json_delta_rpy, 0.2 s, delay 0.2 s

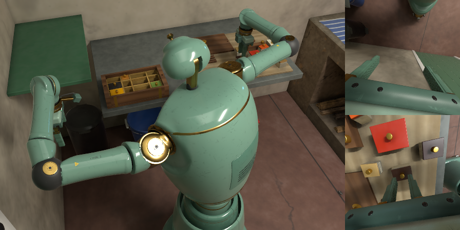R 275 -652 91, 0 0 -100, -85 53 0, 27. L 454 348 228, 0 0 -100, -76 65 0, 110. Base. Camera -369 694 1124, 45 -53 -72, -77 -63 -2

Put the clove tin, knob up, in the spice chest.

{"right": {"position": {"x": -0.4, "y": -0.7, "z": -10.9}, "rotation": {"roll": -0.2, "pitch": -0.2, "yaw": -0.2}}}
